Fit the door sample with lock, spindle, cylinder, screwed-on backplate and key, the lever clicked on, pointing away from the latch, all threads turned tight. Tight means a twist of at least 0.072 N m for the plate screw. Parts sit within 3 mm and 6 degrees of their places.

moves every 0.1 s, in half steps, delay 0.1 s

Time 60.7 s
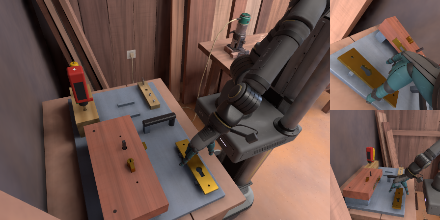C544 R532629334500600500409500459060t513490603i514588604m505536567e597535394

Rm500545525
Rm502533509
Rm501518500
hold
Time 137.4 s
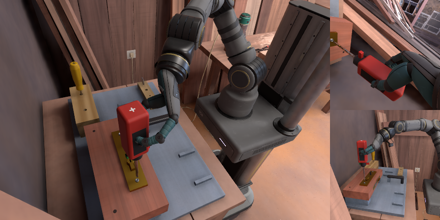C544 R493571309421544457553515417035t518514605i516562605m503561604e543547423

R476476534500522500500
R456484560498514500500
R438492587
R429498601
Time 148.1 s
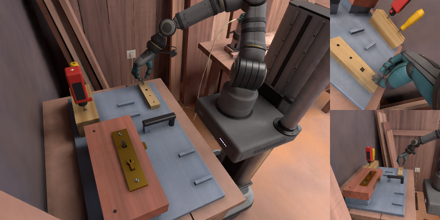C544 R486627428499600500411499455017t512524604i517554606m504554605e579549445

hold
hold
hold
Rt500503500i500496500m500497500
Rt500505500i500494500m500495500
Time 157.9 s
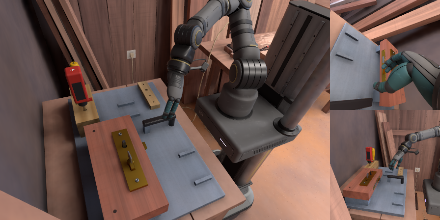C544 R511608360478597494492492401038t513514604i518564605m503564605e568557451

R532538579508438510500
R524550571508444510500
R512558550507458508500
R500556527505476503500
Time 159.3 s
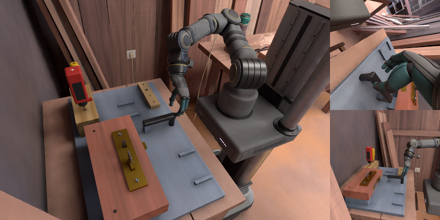C544 R517622378473596488541500409038t513514604i518564605m503564605e569579463

hold
R493514496
R489528496500498500500
R487538495
R489536496
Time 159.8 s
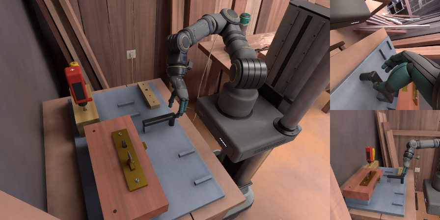C544 R516624377473596488541500409038t513514604i518564605m503564605e568579463

R493526496
hold
hold
hold
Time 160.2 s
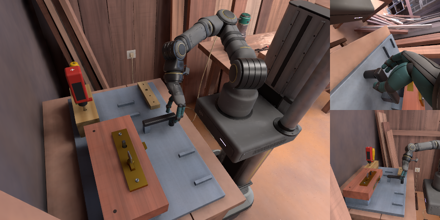C544 R515629377473596488541500409038t513514604i518564605m503564605e566580463

Rt500503500i500498500m500498500
Rt500505500i500496500m500496500
Rt500505500m500496500
Rt500504500i500496500m500496500
Rt500504500i500496500m500496500
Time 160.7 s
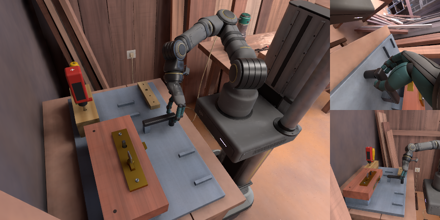C544 R515629377473596488541500409030t513519604i517561605m503561605e566580463

Rm500496500
Rt500503500i500496500m500496500
Rt500503500i500496500m500496500
Rt500503500m500496500
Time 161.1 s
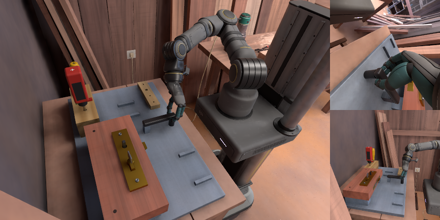C544 R515629377473596488541500409022t513522604i517556605m503556605e566580463

Rt500504500i500496500m500495500
Ri500498499m500499499
R498500500t501513496i500493498m500497498
Rt502522492i500488496m500494497
Rt502523491i500487495m500493497
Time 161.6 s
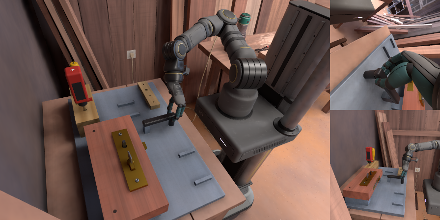C544 R515629377473596488541500409018t513524604i518554605m503555605e566580463

Rt502522492i499485495m501491497
hold
hold
hold
R498472500
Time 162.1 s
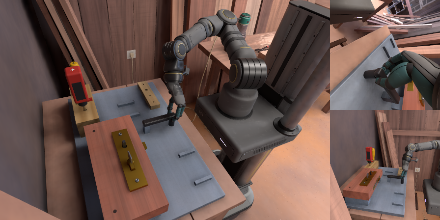C544 R515629377473596488541500409017t513525604i517554605m504554605e566580463

R497444497
R494416489500500502500
R491404476497500503500
R482398459496500507500
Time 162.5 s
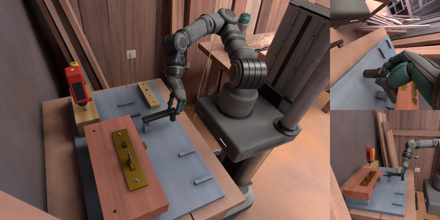C544 R514621376473596488541500409017t513525604i517554605m504554605e565578462

R471402443496500507500
R454420427496500507500
R441440416
R428458409497500503500
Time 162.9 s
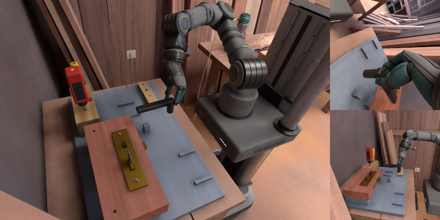C544 R510603367469594486541500409017t513525604i517554605m504554605e557570457

R422470407
R418478407
R417482408
R420490415
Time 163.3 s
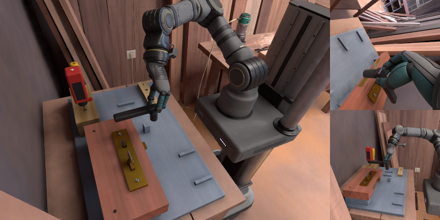C544 R496597350469594485542500409017t513525604i517554605m504554605e542563443

R426500425
R437510441
R452516459
R470514477
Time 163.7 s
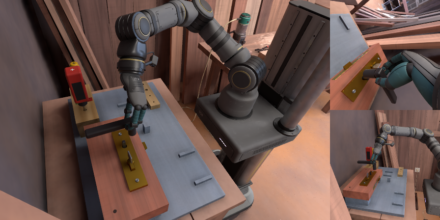C544 R483596336469594485542500409017t513525604i517554605m504554605e530563428

hold
hold
hold
hold
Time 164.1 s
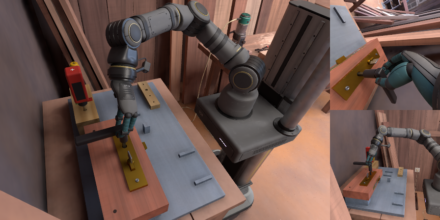C544 R480598333468594485541500409017t513525604i517554605m504554605e528564424

hold
R500498502
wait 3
R500502500497500503500
R500508500497498505500
R500512500497498505500
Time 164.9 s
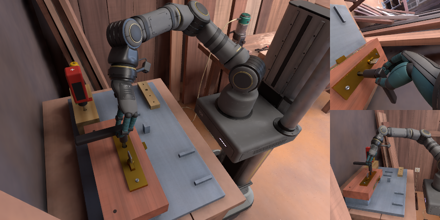C544 R480598333467593485541500409017t513525604i517554605m504554605e528564424

R500514500
hold
hold
hold
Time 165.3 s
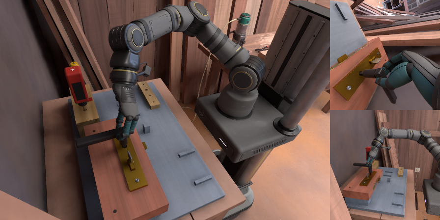C544 R480600333466592483542499409017t513525604i517554605m504554605e528565426

R502506502
R502514502
R502520502500504502500
R500520500500506502500
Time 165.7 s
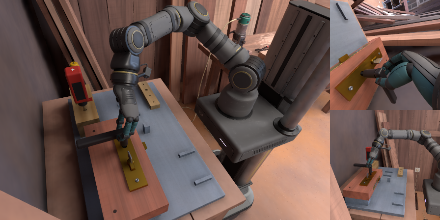C544 R480602333466592483542499409017t513525604i517554605m504554605e528565426

R500518500500506500500
R500516502
R500514502500502500500
R502516502
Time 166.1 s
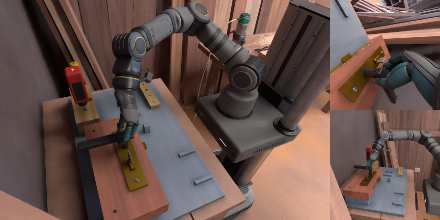C544 R480605333465592484539499408017t513525604i517554605m504554605e528565427

R502520500
R500522500
hold
hold
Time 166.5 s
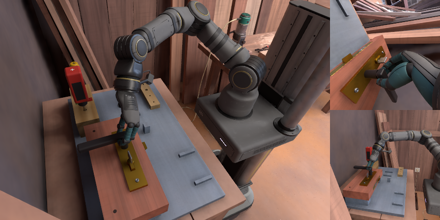C544 R480606333464592484539499408016t510525604i517553605m504554605e529565428

Rt506522491
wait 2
R500516502
Rt507522492m499491497
hold
R498516500
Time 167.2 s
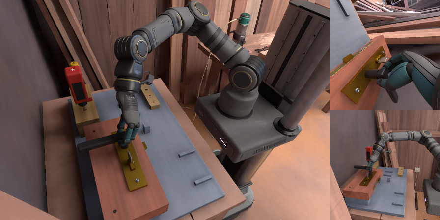C544 R480607333464592484539499408016t510525603i517553605m504554605e529565428

hold
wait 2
R498506500t508523492m501492497
R496496499
R496492499
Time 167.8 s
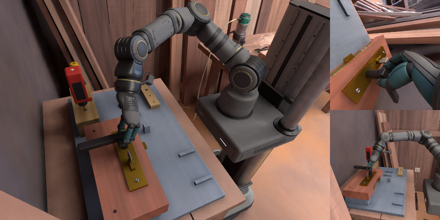C544 R480607333464592484539499408017t511525603i517553605m502554605e529565428

R498490500
hold
hold
hold
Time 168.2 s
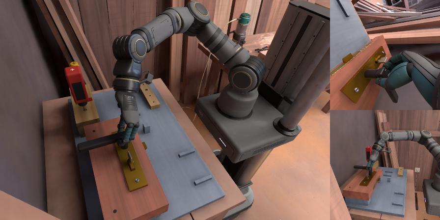C544 R480606333465592485539500408017t513525604i517554605m503554605e528565427

Rt503512497i500493498m500496499
Rt499500500i500500501m500499500
Rt500499500i500501500m500501500
Rt500499500i500502500m500502500
Rt500499499i500502499m500502499
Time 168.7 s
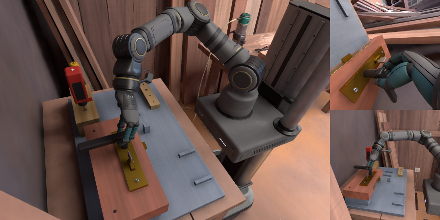C544 R480605333464592484539499408020t513522605i518555606m503555606e528565427

Rt500498500i500503500m500503500
Rt500492500i500508500m500507500
Rt500493500i500507500
hold
hold
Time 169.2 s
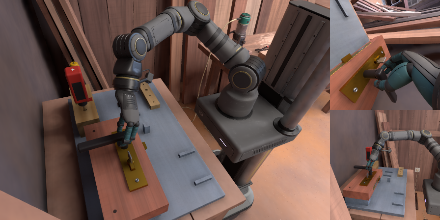C544 R480605333464592485539499408032t513517604i518562605m503561605e529564427

hold
hold
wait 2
R509474504t499495500i500506500m501506500e505496505
R520448511t499489500i500511500m501512500
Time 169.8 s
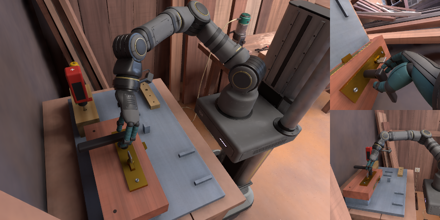C544 R480605333465592485539500408036t513515604i518563605m503563605e529564427

R534426524t500484500i500516500m500516500
R543422536m500513500
R556426553
R565434569
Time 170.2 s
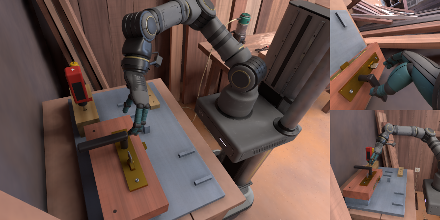C544 R486593337464592484539500408067t513500604i518579605m503579606e533561431

R571440581
R570446583
R559454570
R546466553
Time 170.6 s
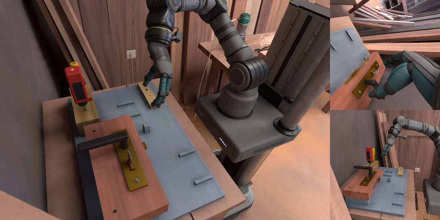C544 R499582351464592484539499408070t513498604i518580605m503581606e545559442

R526480530
hold
hold
hold
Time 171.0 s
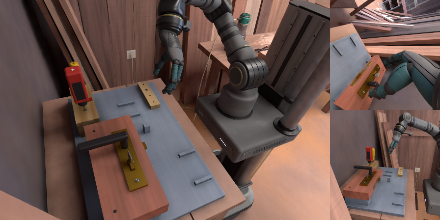C544 R504578357464592484539499408070t513498604i518580605m503581606e551560447

hold
hold
hold
hold
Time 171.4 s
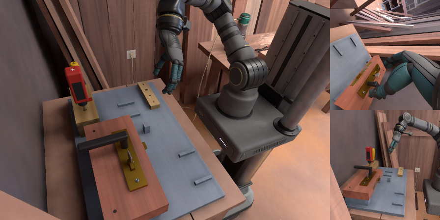C544 R504578357465592484539499408070t513498604i518580605m503581606e551560447

hold
hold
hold
hold
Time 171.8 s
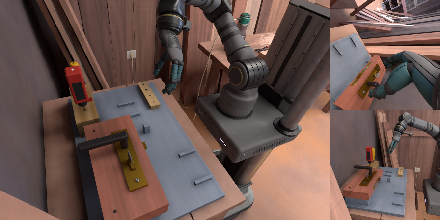C544 R504578357465592484539499408070t513498604i518580605m503581606e551560447

done
